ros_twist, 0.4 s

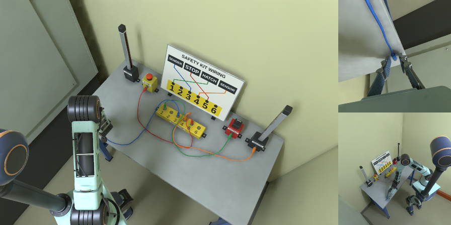R 181 508 848, -15 64 -75, -97 -23 0, 29. Base. Camera 197 -212 2088, 28 37 -89, 81 -58 1

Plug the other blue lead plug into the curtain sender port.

twist: {linear: {x: -0.001, y: 0.002, z: -0.006}, angular: {x: 0.00, y: 0.00, z: 0.00}}
gripper: {position: 0.029}
cmd_vel: {linear: {x: 0.000, y: 0.000}, angular: {z: 0.000}}
